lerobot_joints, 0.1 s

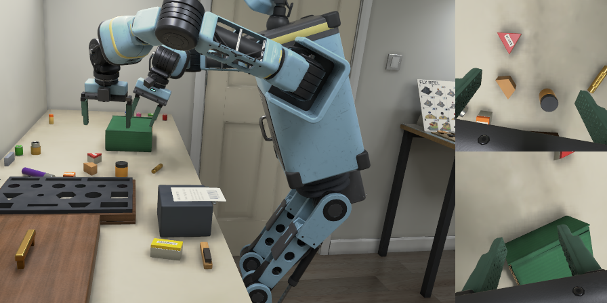R joints 107 19 -86 105 67 -90 -9, 497 -21 131, 34 3 -94, 94 6 34, 60. L joints 134 21 -124 80 122 -64 -41, 572 117 144, 2 -15 -99, -100 -6 -1, 110. Torso joints 448. Base. Camera 261 1309 434, -4 -96 -28, -100 2 9
{"right_j1.pos": 106.9, "right_j2.pos": 18.8, "right_j3.pos": -86.1, "right_j4.pos": 104.9, "right_j5.pos": 66.7, "right_j6.pos": -90.3, "right_j7.pos": -8.6, "right_grip.pos": 55, "left_j1.pos": 133.9, "left_j2.pos": 21.2, "left_j3.pos": -123.7, "left_j4.pos": 80.2, "left_j5.pos": 121.6, "left_j6.pos": -63.6, "left_j7.pos": -40.6, "left_grip.pos": 100, "t1.pos": 448.2, "forward.pos": 0.0, "left.pos": 0.0, "turn_left.pos": 0.0}

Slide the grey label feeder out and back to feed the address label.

{"right_j1.pos": 106.9, "right_j2.pos": 18.9, "right_j3.pos": -86.1, "right_j4.pos": 104.9, "right_j5.pos": 66.7, "right_j6.pos": -90.2, "right_j7.pos": -8.6, "right_grip.pos": 55, "left_j1.pos": 133.8, "left_j2.pos": 21.1, "left_j3.pos": -123.7, "left_j4.pos": 80.1, "left_j5.pos": 121.7, "left_j6.pos": -63.6, "left_j7.pos": -40.6, "left_grip.pos": 100, "t1.pos": 448.2, "forward.pos": 3.5, "left.pos": 31.7, "turn_left.pos": -0.6}
